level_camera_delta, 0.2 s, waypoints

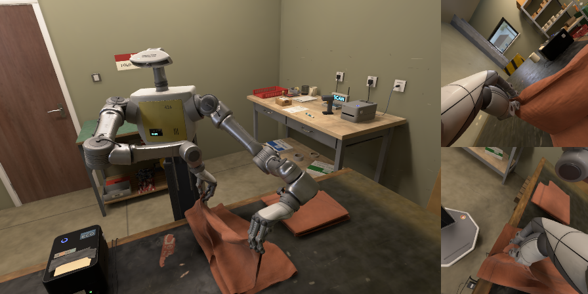R -134 657 905, -36 93 -10, 90 38 24, 0, tips 19 53 132, 27 63 138, 8 59 137, -12 52 132. L 70 592 547, -31 88 -36, 81 45 38, 0, tips 19 -53 130, 27 -64 137, 5 -58 135, -11 -54 131. Base. Camera 768, -3 42 91, 100 8 0

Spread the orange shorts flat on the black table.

R480485492501500498500t504533479i492468485m498486491r500499500 L465471488502498497500t504470481i493530486m500512494r500500500 B500500500
